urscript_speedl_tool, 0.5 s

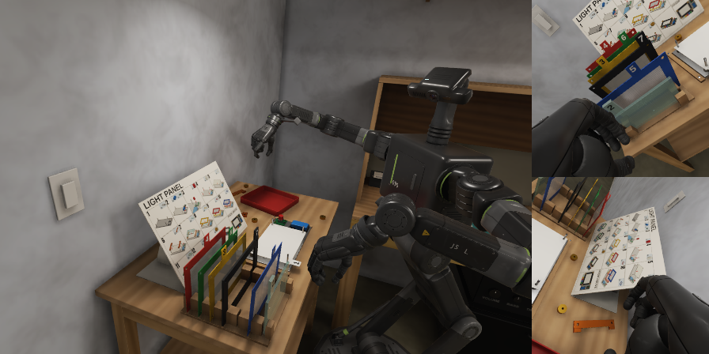R 9 397 1206, -9 99 5, -60 -2 -80, 35, tips 16 11 115, 16 79 111, 6 43 75, -10 40 66, -22 39 60. L 173 460 551, 0 100 -1, 94 -1 -35, 13, tips 15 -32 125, 21 -61 125, 4 -60 125, -12 -61 122, -27 -64 109. Base. Camera 656, 2 37 93, 100 -6 0

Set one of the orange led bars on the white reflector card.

speedl(in_tool([-0.086, -0.023, 0.200, -0.10, -0.26, -0.47]), a=5) # right
rq_move(195) # right
set_thumb([0.001, 0.012, -0.004]) # right
set_index([0.002, -0.011, -0.001]) # right
set_middle([0.000, 0.000, 0.000]) # right
set_ring([0.000, 0.000, 0.000]) # right
set_little([0.000, 0.000, 0.000]) # right
speedl(in_tool([0.001, 0.000, 0.000, 0.00, 0.00, 0.00]), a=5) # left
rq_move(219) # left
set_thumb([0.000, 0.000, 0.000]) # left
set_index([0.000, 0.000, 0.000]) # left
set_middle([0.000, 0.000, 0.000]) # left
set_ring([0.000, 0.000, 0.000]) # left
set_little([0.000, 0.000, 0.000]) # left
set_base([0.000, 0.000, 0.000])
